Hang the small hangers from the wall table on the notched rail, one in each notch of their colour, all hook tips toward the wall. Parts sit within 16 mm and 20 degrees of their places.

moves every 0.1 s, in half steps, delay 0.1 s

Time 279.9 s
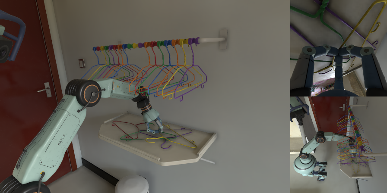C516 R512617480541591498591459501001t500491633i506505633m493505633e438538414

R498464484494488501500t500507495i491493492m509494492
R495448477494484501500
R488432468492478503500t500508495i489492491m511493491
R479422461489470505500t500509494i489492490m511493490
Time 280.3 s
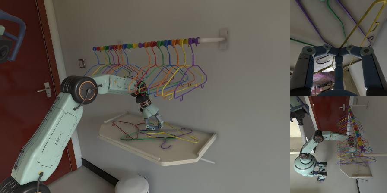C516 R512607476541591498591460512001t500491632i506505633m493505633e436534410

R464424455489464507500
R446436450493458507500t500510493i488491488m513492488
R434456451495456509500
R425470454494456511500t500511492i486491487m514491487
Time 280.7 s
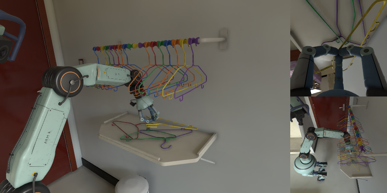C516 R502593466537593504585465540001t500491632i506505633m493505633e428523398

R423476457492456511500
R421476457489456509500t500512492i485490486m515491486
R423474457487456508500
R427472458485456510500t500513490i484489484m516490484
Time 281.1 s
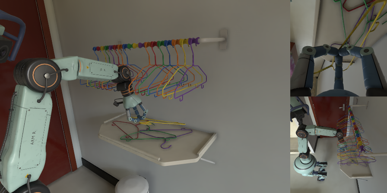C516 R485587456529595508568474568001t500491633i506505633m493505633e417515384

R433472457485454510500
R435470455487454510500t500514490i483488483m517489483
R441470456488454511500t500514489i482488482m518489482
R453474461491458509500
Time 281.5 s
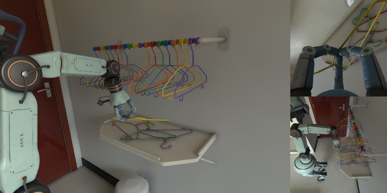C516 R470581447520598507542485590001t500491633i506505633m493505633e409511373

R464478469493466507500t500515488i482487481m518488481
R475484476495476505500
R486490486497486504500i481487480m519487480
R495496495t500516487i481486479m520487479
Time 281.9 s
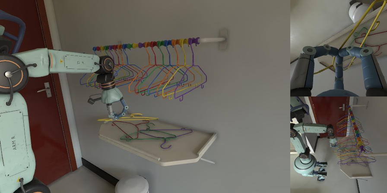C516 R462577440514599507520490597000t500492632i505506633m494505633e404510365

hold
hold
R495496495500494502500t500513490i484488483m516489483
R489492488500486502500t500510493i488490488m512491488
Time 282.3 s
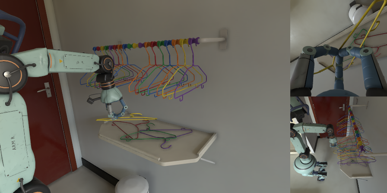C516 R462576440513599507519491598000t500492632i505506633m494505633e404510365

R484488484500480502500t500508495i491492491m510492491
R479486479500474502500t500506496i493493493m508494493
R473484472499466504500t500505497i494494494m506494494
R470478468501460504500i495495495m505495495
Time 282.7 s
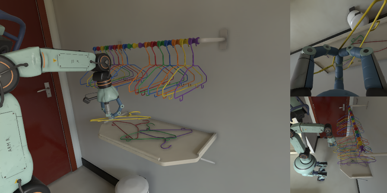C516 R458574436510599509501491600000t500491632i505505633m494505633e401510361

R468474465501454504500t500504498i496495496
R467474461501450504500m504496496
R467474463501450504500t500503498i497496496
R466474465504452503500m503496496
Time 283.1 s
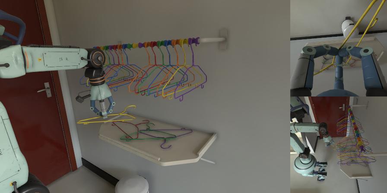C516 R450568428504599512467489594001t500491633i505505633m494506633e394510354

R470474468504456503500i497496497
R474476470504458501500i497496497
R481478475506462501500m503496497
R485482478506468503500
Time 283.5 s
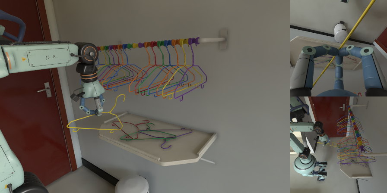C516 R444563421498599516438486577001t500491632i506505633m493506633e387511349

R490484481506474503500
R494486483504480503500m503497497
R498488486504484503500
R500492488504488503500
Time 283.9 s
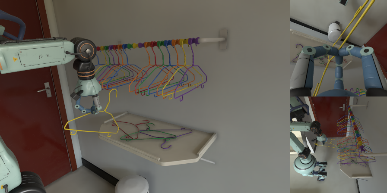C516 R442559417493598519425482564001t500491632i506505633m493506633e381512350

R501496494t500503499
R500498498
hold
R500500500
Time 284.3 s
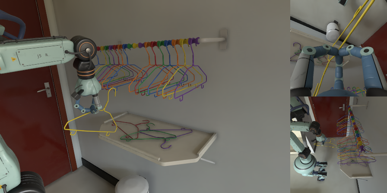C516 R442558416492598520423481561001t500491633i506505633m493506633e379512352

Rt500504498i495495496m505495496
R502500502503500496500t500509494i489492490m512492490
R503498506503502490500t500515489i482488482m518488482
R503498508506504485500t500517486i480486478m521486477
R505498511509506481500
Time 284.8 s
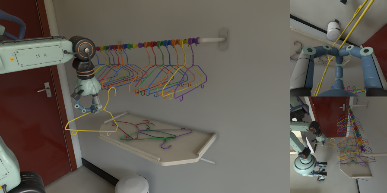C516 R442558417495598521423483561000t500491632i505505633m494506633e379513350

R506496515509506475500m520486478
R510496519510506473500
R511496524512508469500
R514496528514510468500
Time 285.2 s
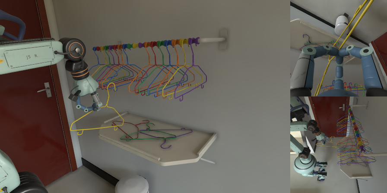C516 R444558420513595528423492563000t500492632i505505633m494506633e379514340

R520490535514508468500
R526486544512508469500
R537476557509504479500
R548466567506502489500
